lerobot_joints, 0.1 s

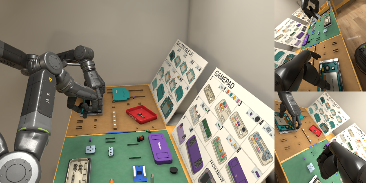R joints 38 40 -38 137 37 -101 48, 376 -148 131, 0 0 -100, 98 22 0, 0, tips 21 44 80, 17 47 124, 6 43 74, -10 40 66, -22 38 60. L joints 43 34 -42 96 76 -78 -40, 453 112 49, 0 -1 -100, -17 99 -1, 94, tips 15 7 125, 23 -101 126, 6 -103 126, -10 -40 66, -22 -39 59. Torso joints 333. Base. Camera 279 -889 538, 33 85 -41, 93 -36 -1
{"right_j1.pos": 38.1, "right_j2.pos": 40.2, "right_j3.pos": -38.5, "right_j4.pos": 137.4, "right_j5.pos": 36.9, "right_j6.pos": -101.1, "right_j7.pos": 47.6, "right_grip.pos": 0, "right_thumb_x.pos": 21.3, "right_thumb_y.pos": 44.0, "right_thumb_z.pos": 80.3, "right_index_x.pos": 17.4, "right_index_y.pos": 46.7, "right_index_z.pos": 124.1, "right_middle_x.pos": 6.4, "right_middle_y.pos": 43.3, "right_middle_z.pos": 74.2, "right_ring_x.pos": -9.9, "right_ring_y.pos": 40.2, "right_ring_z.pos": 66.1, "right_little_x.pos": -22.1, "right_little_y.pos": 38.4, "right_little_z.pos": 59.7, "left_j1.pos": 43.4, "left_j2.pos": 33.8, "left_j3.pos": -41.7, "left_j4.pos": 96.2, "left_j5.pos": 76.3, "left_j6.pos": -78.1, "left_j7.pos": -39.6, "left_grip.pos": 98, "left_thumb_x.pos": 15.5, "left_thumb_y.pos": 6.9, "left_thumb_z.pos": 124.5, "left_index_x.pos": 23.4, "left_index_y.pos": -101.1, "left_index_z.pos": 125.8, "left_middle_x.pos": 6.2, "left_middle_y.pos": -103.2, "left_middle_z.pos": 125.8, "left_ring_x.pos": -9.8, "left_ring_y.pos": -40.1, "left_ring_z.pos": 65.6, "left_little_x.pos": -21.5, "left_little_y.pos": -38.8, "left_little_z.pos": 58.9, "t1.pos": 332.9, "forward.pos": 0.0, "left.pos": 0.0, "turn_left.pos": 0.0}

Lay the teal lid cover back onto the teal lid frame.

{"right_j1.pos": 38.1, "right_j2.pos": 40.2, "right_j3.pos": -38.5, "right_j4.pos": 137.4, "right_j5.pos": 36.9, "right_j6.pos": -101.1, "right_j7.pos": 47.6, "right_grip.pos": 0, "right_thumb_x.pos": 22.2, "right_thumb_y.pos": 44.5, "right_thumb_z.pos": 80.2, "right_index_x.pos": 17.7, "right_index_y.pos": 46.6, "right_index_z.pos": 124.0, "right_middle_x.pos": 6.6, "right_middle_y.pos": 43.4, "right_middle_z.pos": 74.3, "right_ring_x.pos": -9.9, "right_ring_y.pos": 40.2, "right_ring_z.pos": 66.4, "right_little_x.pos": -22.2, "right_little_y.pos": 38.3, "right_little_z.pos": 59.6, "left_j1.pos": 43.7, "left_j2.pos": 34.7, "left_j3.pos": -40.1, "left_j4.pos": 95.0, "left_j5.pos": 73.2, "left_j6.pos": -76.0, "left_j7.pos": -33.5, "left_grip.pos": 100, "left_thumb_x.pos": 15.4, "left_thumb_y.pos": 8.9, "left_thumb_z.pos": 124.6, "left_index_x.pos": 24.1, "left_index_y.pos": -102.6, "left_index_z.pos": 125.4, "left_middle_x.pos": 6.3, "left_middle_y.pos": -102.0, "left_middle_z.pos": 125.4, "left_ring_x.pos": -9.8, "left_ring_y.pos": -40.2, "left_ring_z.pos": 66.9, "left_little_x.pos": -20.5, "left_little_y.pos": -38.8, "left_little_z.pos": 59.4, "t1.pos": 332.9, "forward.pos": 0.0, "left.pos": 0.0, "turn_left.pos": 0.0}
